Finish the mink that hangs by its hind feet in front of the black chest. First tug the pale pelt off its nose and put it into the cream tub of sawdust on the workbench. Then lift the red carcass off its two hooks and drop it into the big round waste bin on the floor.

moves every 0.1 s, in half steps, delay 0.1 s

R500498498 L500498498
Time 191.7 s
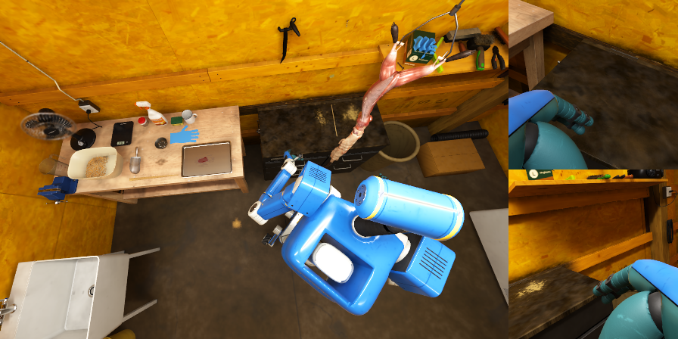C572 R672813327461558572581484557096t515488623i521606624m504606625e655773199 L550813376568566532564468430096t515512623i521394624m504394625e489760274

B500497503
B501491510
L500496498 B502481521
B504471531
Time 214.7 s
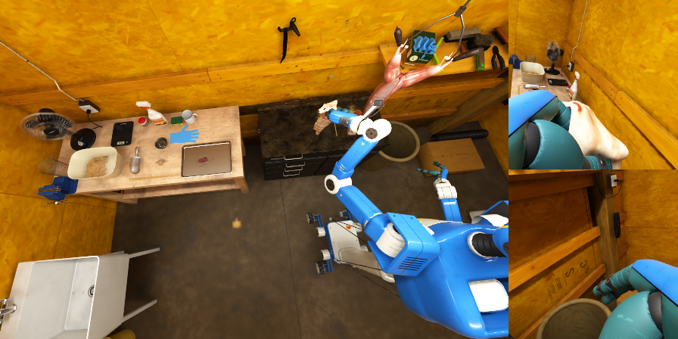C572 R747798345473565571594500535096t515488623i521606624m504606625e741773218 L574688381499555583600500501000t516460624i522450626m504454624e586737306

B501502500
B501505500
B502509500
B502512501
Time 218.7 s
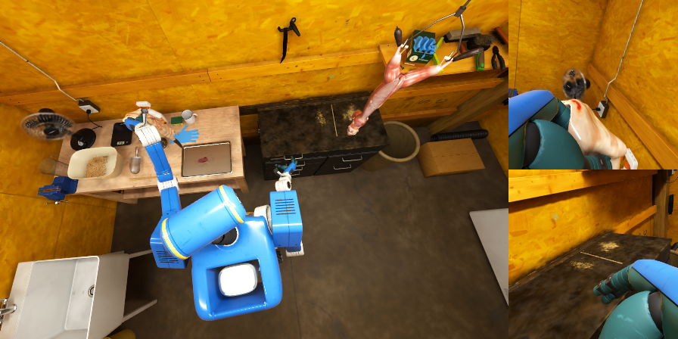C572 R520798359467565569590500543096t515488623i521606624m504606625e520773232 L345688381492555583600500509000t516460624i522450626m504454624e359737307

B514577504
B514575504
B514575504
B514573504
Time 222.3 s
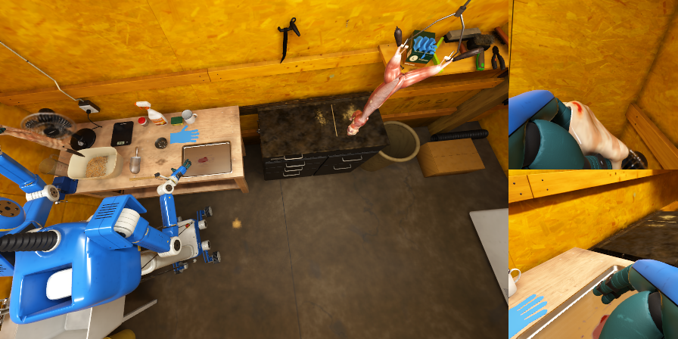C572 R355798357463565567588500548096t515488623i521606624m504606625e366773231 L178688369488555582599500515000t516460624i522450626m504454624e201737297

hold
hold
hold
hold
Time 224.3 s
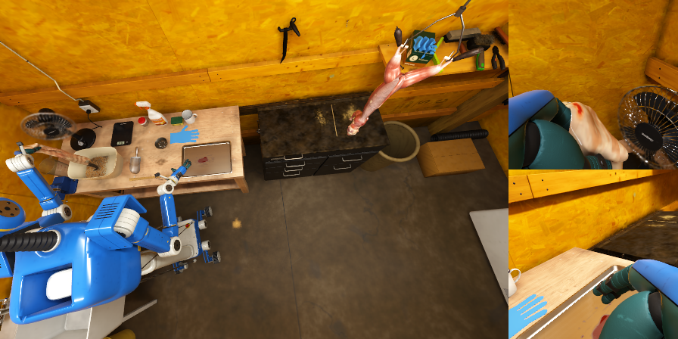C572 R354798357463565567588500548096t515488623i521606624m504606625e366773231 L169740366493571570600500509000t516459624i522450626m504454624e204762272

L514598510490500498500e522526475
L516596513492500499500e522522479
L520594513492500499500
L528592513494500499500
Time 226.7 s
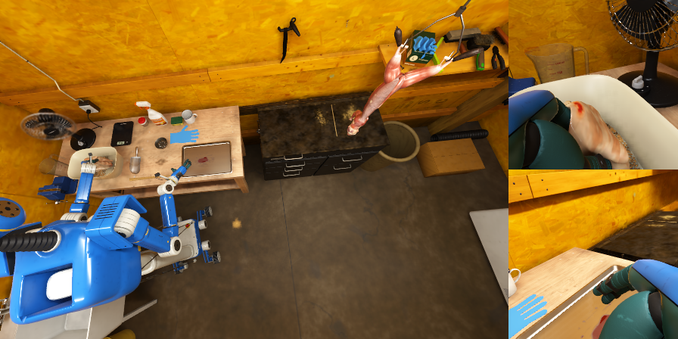C572 R355798357463565567588500548096t515488623i521606624m504606625e366773231 L188811375494581559600500510000t516460624i522450626m504454624e219772265

hold
hold
hold
Lt504462479i495527485m502510493
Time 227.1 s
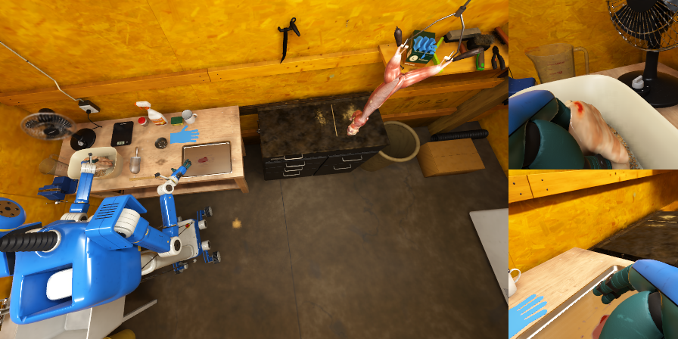C572 R355798357463565567588500548096t515488623i521606624m504606625e366773231 L188811375494581559600500510000t516460624i522450626m504454624e219772265

Lt501482492i498509496m500494500
Lt499519503i500476503m499466504
Lt499543501i500458501m500456503
Lt500548499i499459499m501459499
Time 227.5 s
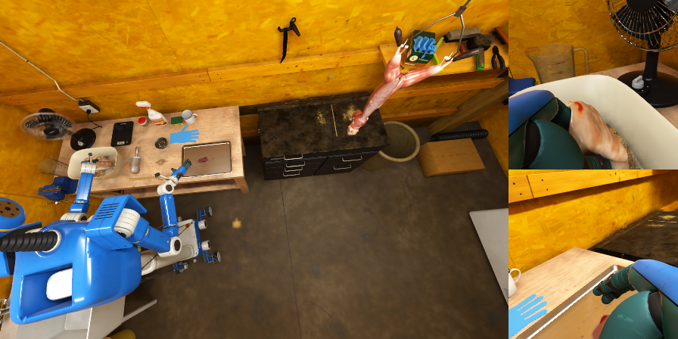C572 R355798357463565567588500548096t515488623i521606624m504606625e366773231 L188811375494581559600500510016t515466626i522438628m503433628e219772265

Lt500530497i499473496
Lt500511498m501490498
Li500496499
R500496498 L500494498
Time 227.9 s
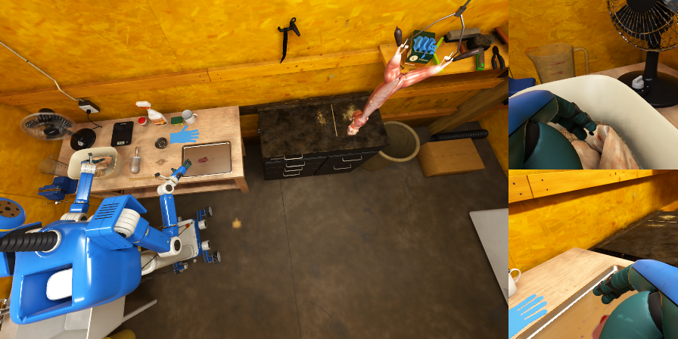C572 R355798357463565567588500548096t515488623i521606624m504606625e366773231 L188811375494581559600500510088t515505624i521402625m504402625e219772265

R498490500502500500500e508500503 L501484494
R493482503504500503500e515500507 L502468488502500500500
R487468508509500506500e522498514 L503444480504500501500
R482452513513500506500e529498519 L507422473506500501500
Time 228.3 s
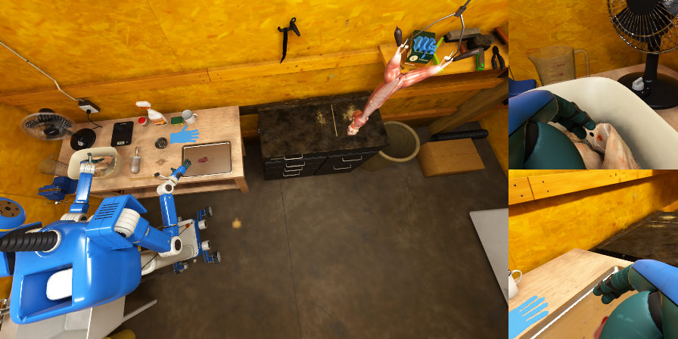C572 R354796358463563568588500548096t515488623i521606624m504606625e368773232 L188808374494581559600500510089t515505624i521402625m504402626e218772263

R475434518517500509500e524502524 L508402463508500501500
R468422523520500511500e509508530 L512396453510500500500e488508464
R461410528524500514500e504510537 L514400439512500500500
R456402531526500514500e497512542 L516410426514500502500
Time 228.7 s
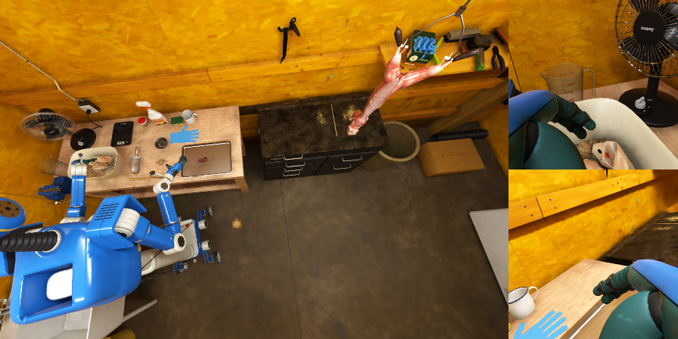C572 R349783362459552575588500548096t515488623i521606624m504606625e371774237 L190789367494577564600500510089t515505624i521402625m504402626e216774256

R456398531528500515500e484516546 L519426410514500502500
R456398531528500515500e489516555 L521434398516500503500
R454398531528500515500e492516563 L523440388516500501500
R456400531526500514500e483514564 L522444390516500501500
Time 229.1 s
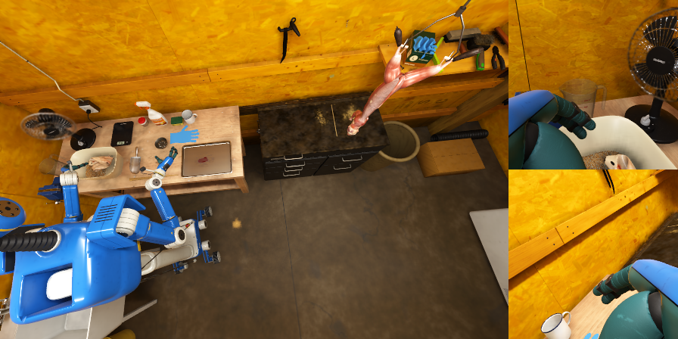C572 R340763369455534583588500548096t515488623i521606624m504606625e370777247 L193775350493570571600500510089t515505624i521402625m504402626e217777240

R456398531526500514500e478514569 L523450400516500501500
R459396528524500512500e487508579 L520458414514500502500
R460394522520500511500e484506583 L514468438510500502500
R463392518517500509500e472504583 L508478461506500501500
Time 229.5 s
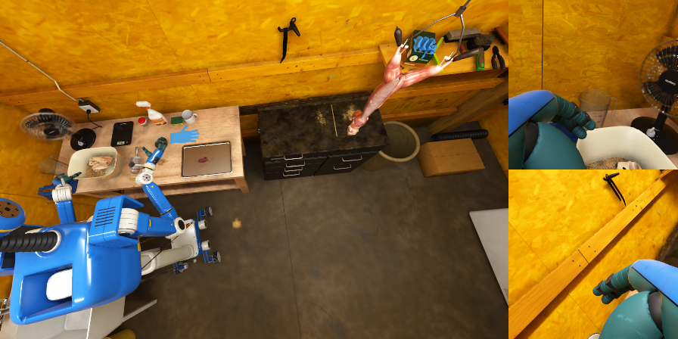C572 R331743375453516587588500548096t515488623i521606624m504606625e366779261 L197766332493563577600500509089t515505624i521402625m504402626e219777223

R464390512513500506500e467500588 L503488482
R465388506509500506500e469494600
R465388500506500503500e477484612 L500498498
R468384497504500503500e468476618
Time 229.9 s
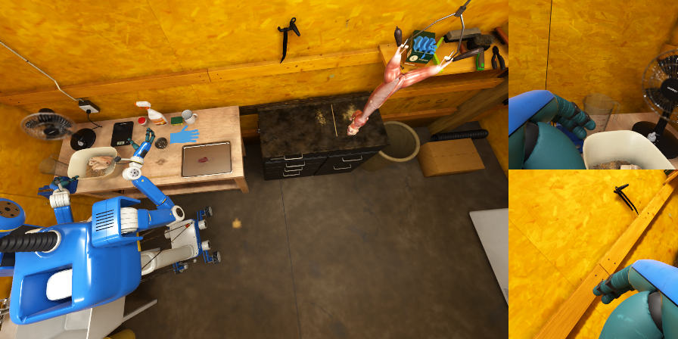C572 R325725378453508588588500548096t515488623i521606624m504606625e362778274 L198764329493562578600500509089t515505624i521402625m504402626e219777221

R470382495504500501500e453468616
R471384493504500503500e444458616
R468384495504500503500e453442624
R468384495504500503500e457428623
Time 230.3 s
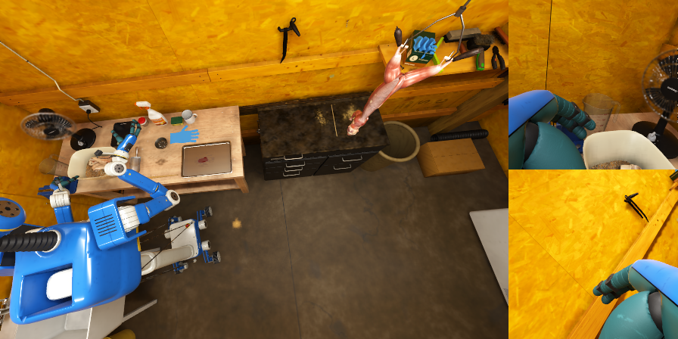C572 R318701377453504588588500548096t515488623i521606624m504606625e352770303 L198764329493562578600500510089t515505624i521402625m504402626e219777221

R468382495504500501500e449418615
R470384495504500501500e437416599
R472392495504500501500e438418583
R475402494504500503500e444420568
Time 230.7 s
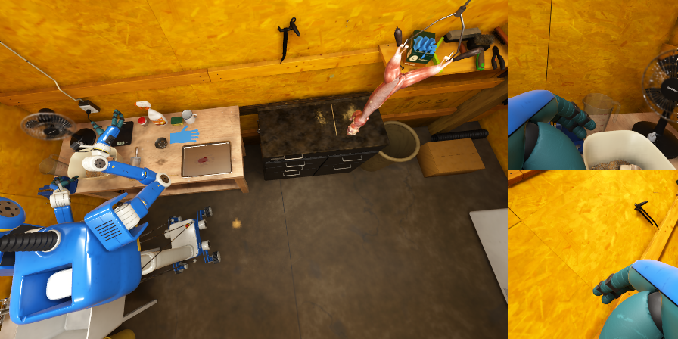C572 R312679377452502588588500548096t515488623i521606624m504606625e341754323 L198764329493562578600500510089t515505624i521402625m504402626e220777221

R479420494
R485436495
R490456496502500500500
R496472497
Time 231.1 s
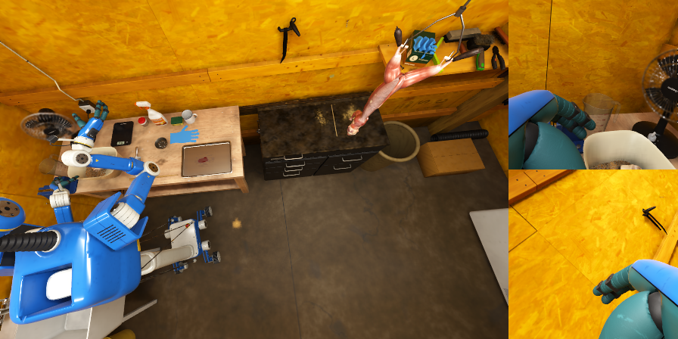C572 R308666377453501588588500547096t515488623i521606624m504606625e334744330 L198764329493562578600500510089t515505624i521402625m504402626e219777221

R500486498
hold
hold
R503496496
hold
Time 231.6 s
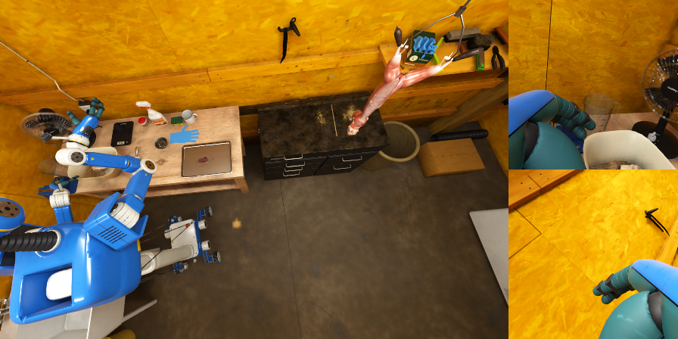C572 R307662377453500588588500547096t515488623i521606624m504606625e332741332 L198764329493562578600500509089t515505624i521402625m504402626e219777221

hold
L502498498
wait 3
B500499500
B499497500
B497493500
R507498497 B496488500
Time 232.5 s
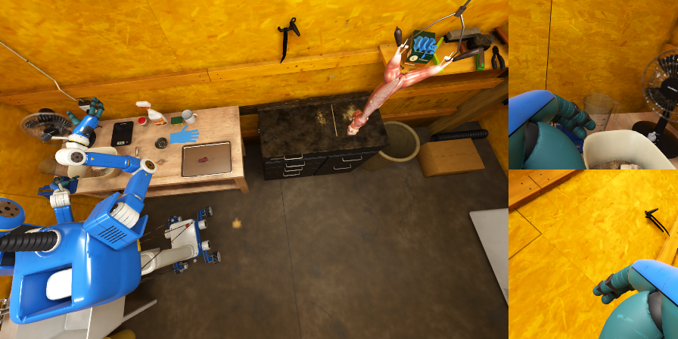C572 R307662377453500588588500547096t515488623i521606624m504606625e334741332 L198765329493562578600500509089t515505624i521402625m504402626e221777221

B495484500
L512494498 B493481500
B491478499
B490474499
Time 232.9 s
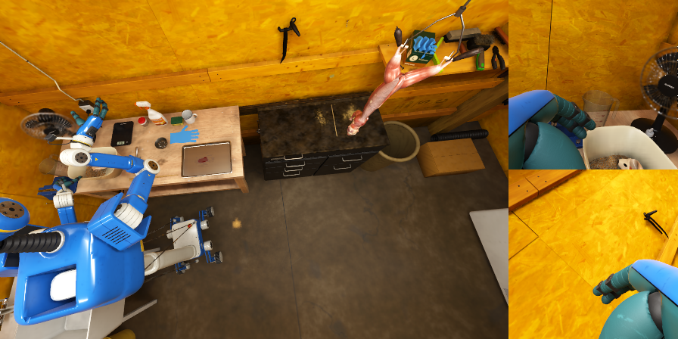C572 R315662376453500588588500547096t515488623i521606624m504606625e342741331 L206764328493562578600500509089t515505624i521402625m504402626e229777220

B489470500
B488467500
B487464499
B486460499
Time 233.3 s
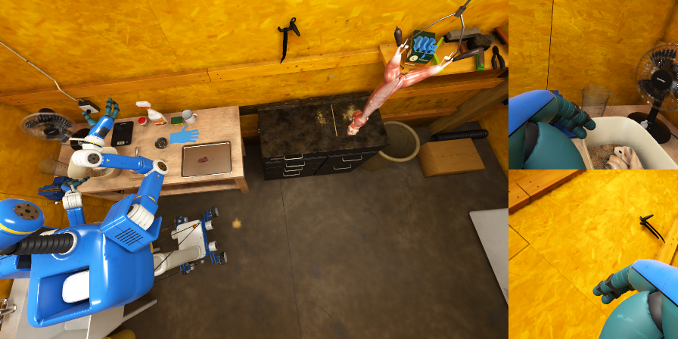C572 R327662375453500588588500547096t515488623i521606624m504606625e353741330 L217764327493562578600500509089t515505624i521402625m504402626e240777219

B484456500
B483454500
B482451499
B482448499
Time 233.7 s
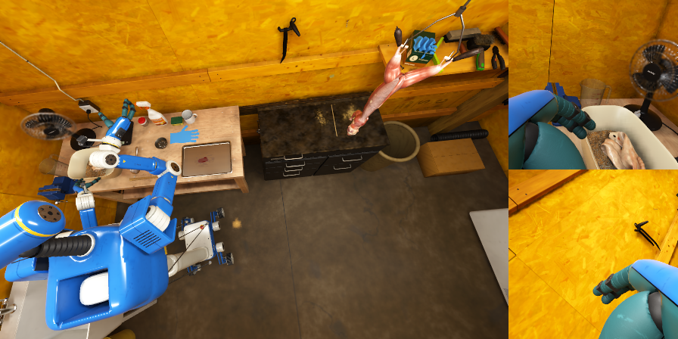C572 R346662373453500588588500547096t515488623i521606624m504606625e371741328 L236765325493562578600500509089t515505624i521402625m504402626e258777217

B480445499
B479443499
B478441499
B478437499
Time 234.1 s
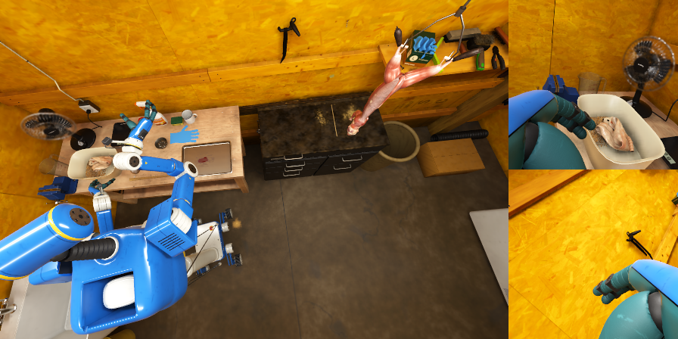C572 R370662370453500588588500547096t515488623i521606624m504606625e395741325 L260765323493562578600500509089t515505624i521402625m504402626e282777215

B477435499
B476434499
B475433499
B475431499
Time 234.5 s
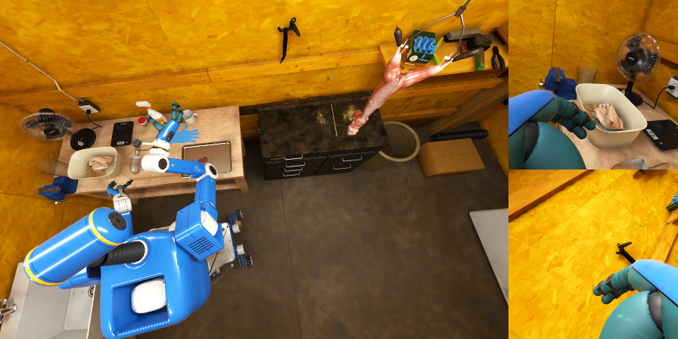C572 R403662367453500588588500547096t515488623i521606624m504606625e432741321 L293764320493562578600500509089t515505624i521402625m504402626e318777212

B475430499
B474428499
B474428499
B473427499
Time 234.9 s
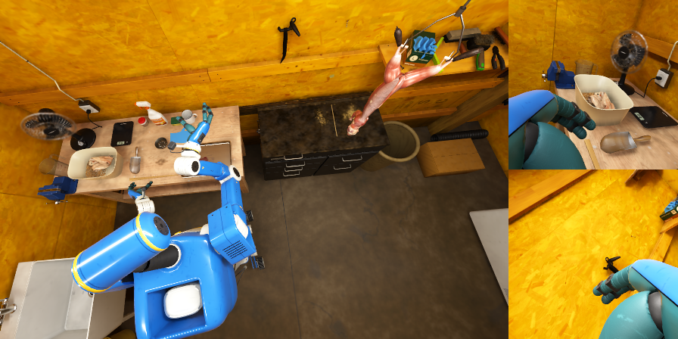C572 R430662364454500589589500546096t515488623i521606624m504606625e455741319 L320764317494562579600500508089t515505624i521402625m504402626e341777209

B473425499
B473424499
B473426499
B472425499
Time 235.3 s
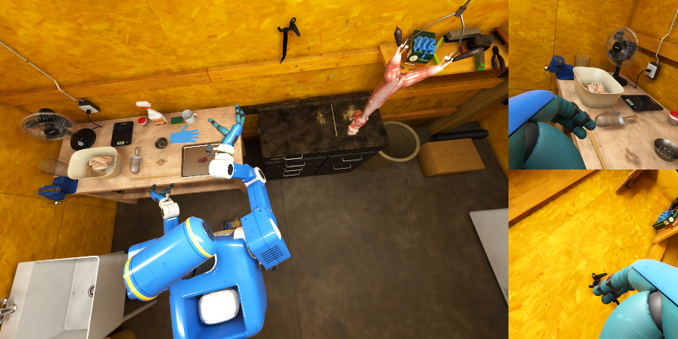C572 R468662360454500589589500546096t515488623i521606624m504606625e496741314 L358764313494562579600500508089t515505624i521402625m504402626e382777205

B473425499
B473425499
B473427499
B473427499
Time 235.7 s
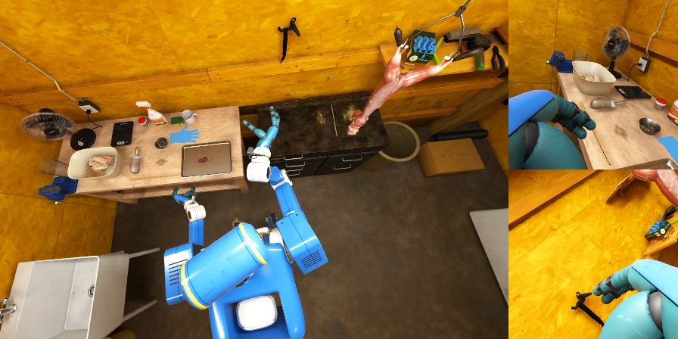C572 R501662356454500589589500546096t515488623i521606624m504606625e529741310 L391764310494562579600500508089t515505624i521402625m504402626e415777201

B474428499
B475429499
B475430499
B475431499
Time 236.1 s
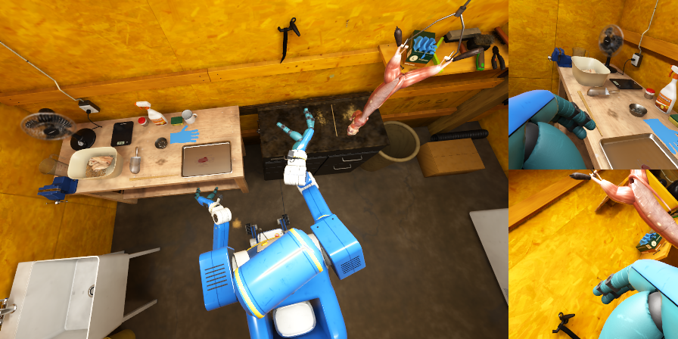C572 R533662352454500589589500546096t515488623i521606624m504606625e561741306 L423764306494562579600500507089t515505624i521402625m504402626e446777198

B476434499
B477436499
B477438499
B478440499
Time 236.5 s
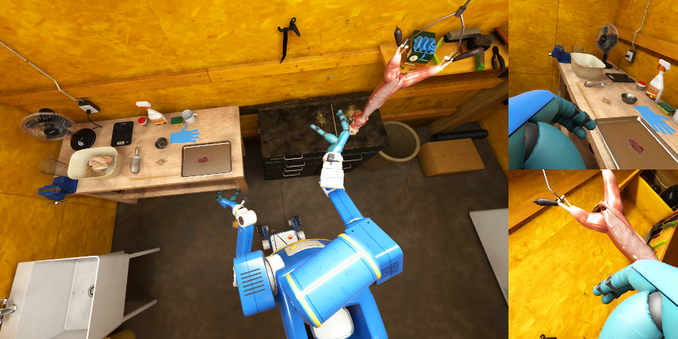C572 R563662349455500589589500545096t515488623i521606624m504606625e590741303 L453764303494562579600500507089t515505624i521402625m504402626e475777195

B479443499
B480444499
B481447500
B482450500
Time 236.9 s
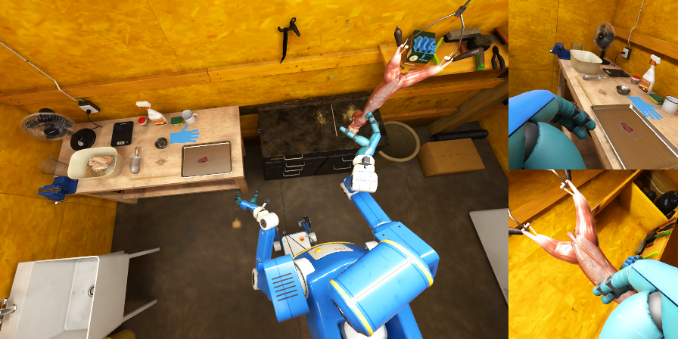C572 R588662345455500589589500545096t515488623i521606624m504606625e615741300 L478764300495562579600500507089t515505624i521402625m504402626e499777192

B483453499
B484456499
B485460499
B486463500
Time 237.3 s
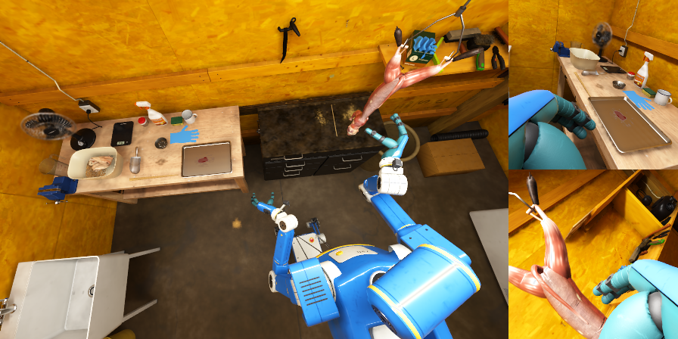C572 R609662343455500589589500545096t515488623i521606624m504606625e635741297 L499764298495562579600500507089t515505624i521402625m504402626e519777189

B488466500
B490470500
B490473499
B491478499
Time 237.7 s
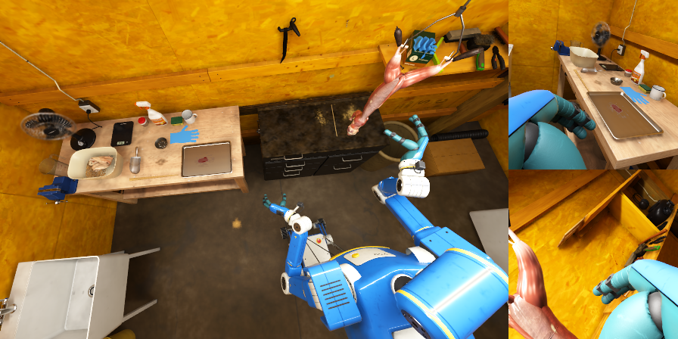C572 R624662341455500589589500545096t515488623i521606624m504606625e648741295 L513764296495562579600500507089t515505624i521402625m504402626e532777188

B493481500
B495484500
B496488500
B497493500
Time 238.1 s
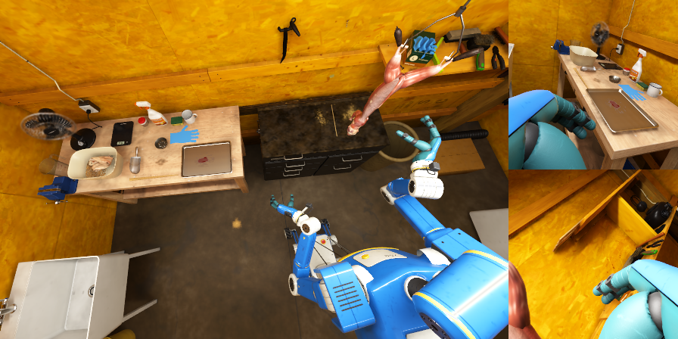C572 R631662340455500589589500545096t515488623i521606624m504606625e654741294 L521764295495562579600500507089t515505624i521402625m504402626e538777187

B498496500
hold
hold
hold
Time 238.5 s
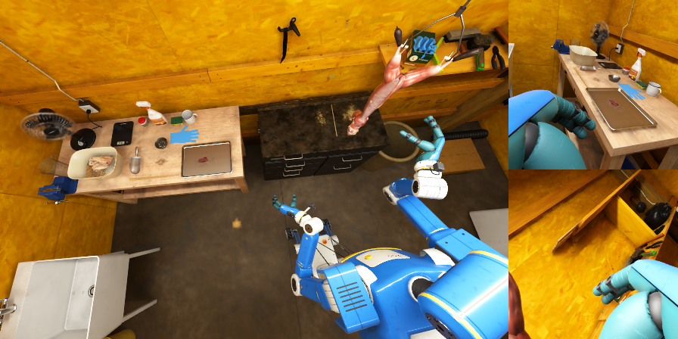C572 R633662340455500589589500545096t515488623i521606624m504606625e657741294 L523764295495562579600500507089t515505624i521402625m504402626e541777187

hold
hold
hold
R495496519498500500500t500506501i500494501m500493500
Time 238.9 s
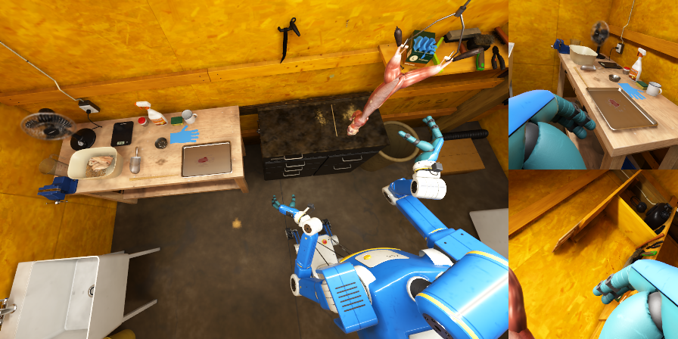C572 R633662340455500589589500545096t515488623i521606624m504606625e657741294 L522764295495562579600500507089t515505624i521402625m504402626e541777187

R483492544t500504501i500497501m500498500
R468490572496500497500t500519504i500488503m500492501e507474517
R461490589494500497500t500505500i500494500m500495500e518462525
R459490599492500497500i500497499e510456526
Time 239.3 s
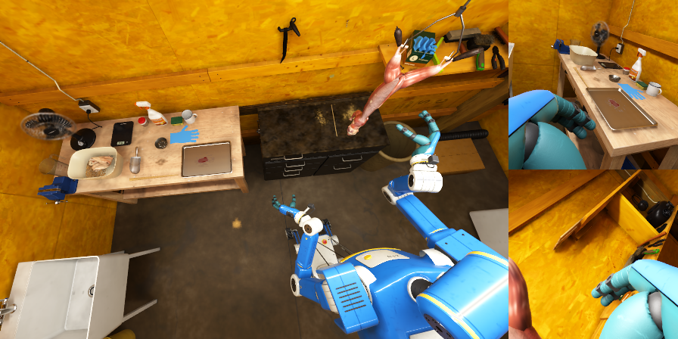C572 R630661347455502589589500545090t515496625i521600626m504602626e656739295 L522764295495562579600500507089t515505624i521402625m504402626e541777187

R461488599494500497500i500501498m500498499e491460519
R461490587496498497500t500512501i500493501m500494500e484468514
R463492575t500499500i500501500m500499500e482472509
R467496565i500502500e483476507
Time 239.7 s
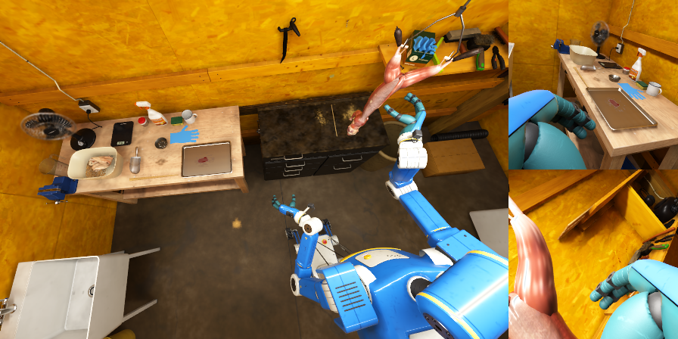C572 R621660368455507589589500545074t515504625i521592626m504594625e655730300 L522764295495562579600500507089t515505624i521402625m504402626e541777187

R470498562e483476507
R475498553e485480506
R481498539e489482504
R491496519e495488503
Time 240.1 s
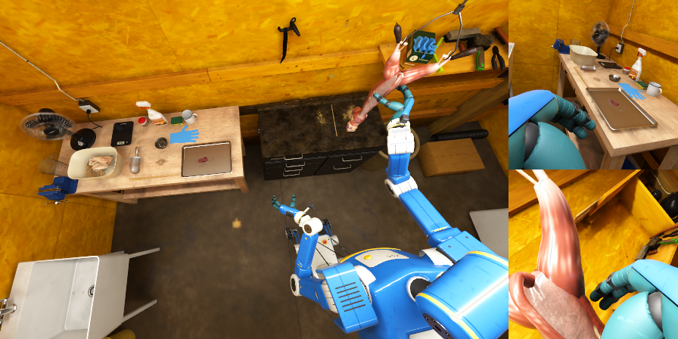C572 R614660380455507589589500545083t515498625i521595626m504596625e652726301 L522764295495562579600500507089t515505624i521402625m504402626e541777187

R499496506
hold
hold
hold
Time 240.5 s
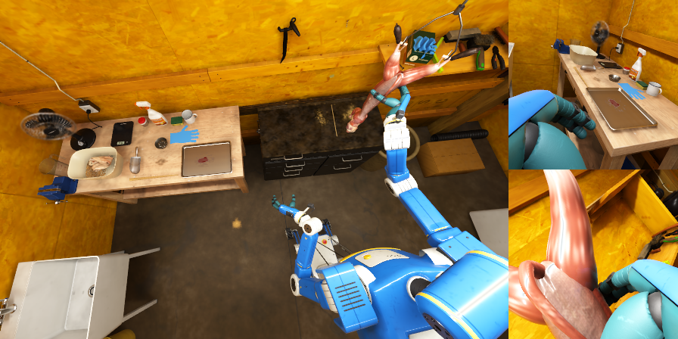C572 R613660382455507589589500545083t515497624i521596626m504596625e652725301 L522764295495562579600500507089t515505624i521402625m504402626e541777187

hold
hold
R505498497
hold
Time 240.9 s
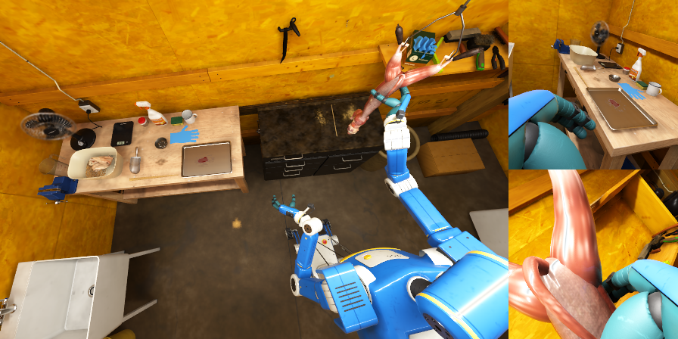C572 R614660382455507589589500545083t515497624i521596626m504596625e652725301 L522764295495562579600500507089t515505624i521402625m504402626e541777187

hold
hold
hold
Rt500505500i500496500m500495500
